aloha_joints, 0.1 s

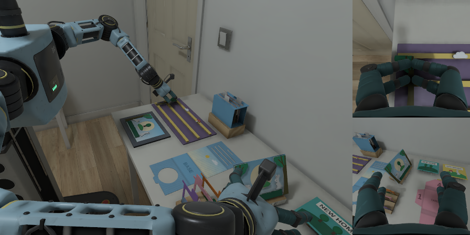R joints 79 84 -79 71 139 -52 27, 580 -504 223, 73 45 -51, 52 -85 0, 112, tips 19 -66 131, 19 66 131, -19 66 131, -19 -66 131. L joints 96 51 -126 105 -140 54 5, 564 273 10, 58 16 -80, 26 -97 0, 0, tips 19 6 108, 19 -7 108, -19 -9 110, -19 9 110. Torso joints 669. Base. Camera 363 -705 565, 19 81 -56, 98 -21 3
[1.672, 0.885, -2.202, 1.835, -2.438, 0.935, 0.094, 0.00, 0.019, 0.006, 0.108, 0.019, -0.007, 0.108, -0.019, -0.009, 0.110, -0.019, 0.009, 0.110, 1.377, 1.466, -1.376, 1.240, 2.421, -0.906, 0.475, 1.00, 0.019, -0.066, 0.131, 0.019, 0.066, 0.131, -0.019, 0.066, 0.131, -0.019, -0.066, 0.131, 0.669, 0.000, 0.000, 0.000]

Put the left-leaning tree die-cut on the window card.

[1.690, 0.896, -2.198, 1.850, -2.425, 0.945, 0.080, 0.00, 0.019, 0.006, 0.108, 0.019, -0.006, 0.107, -0.019, -0.006, 0.108, -0.019, 0.006, 0.108, 1.377, 1.468, -1.376, 1.241, 2.422, -0.906, 0.475, 1.00, 0.019, -0.066, 0.131, 0.019, 0.066, 0.131, -0.019, 0.066, 0.131, -0.019, -0.066, 0.131, 0.669, 0.000, 0.000, 0.000]
